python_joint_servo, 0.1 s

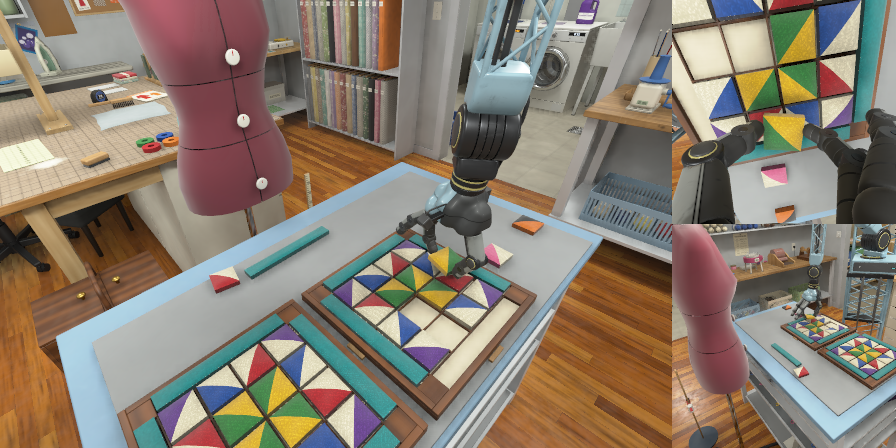R joints 41 44 0 131 44 -1 -39, 428 -327 85, 7 -8 -99, 68 -73 11, 52, tips 0 -39 176, 30 110 168, 0 36 178, -30 111 168. Torso joints 663. Base. Camera 499 240 563, 22 -78 -58, -97 -24 -5
arm.servo_j([0.716, 0.761, -0.003, 2.285, 0.776, -0.018, -0.675])
arm.gripper.move(0.052)
arm.move_thumb(0.000, -0.039, 0.176)
arm.move_index(0.030, 0.110, 0.168)
arm.move_middle(0.000, 0.036, 0.178)
arm.move_ring(-0.030, 0.111, 0.168)
torso.move(0.663)
base.move(0.000, 0.000, 0.000)

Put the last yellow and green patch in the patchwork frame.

arm.servo_j([0.724, 0.758, 0.117, 2.340, 0.773, -0.130, -0.677])
arm.gripper.move(0.037)
arm.move_thumb(0.000, -0.035, 0.175)
arm.move_index(0.030, 0.111, 0.167)
arm.move_middle(0.000, 0.030, 0.177)
